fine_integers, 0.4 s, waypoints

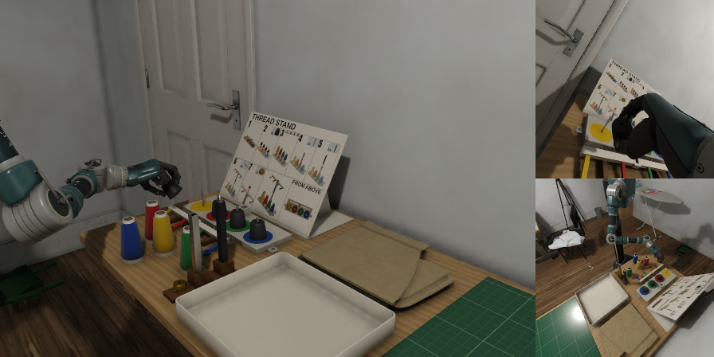R 544 -283 890, 58 -32 -75, 57 -49 66, 35, tips 14 21 124, 24 70 125, 6 72 125, -10 43 56, -22 42 51. Base. Camera -473 -1095 1384, 84 41 -35, 43 -90 -2
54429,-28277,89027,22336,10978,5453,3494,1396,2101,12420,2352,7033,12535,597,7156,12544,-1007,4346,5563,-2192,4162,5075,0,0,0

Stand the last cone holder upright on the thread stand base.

57104,-30014,89939,24989,6371,8005,2046,1510,4282,11839,2243,6015,12312,570,6042,12206,-1020,4374,5548,-2151,4162,5071,2,0,1
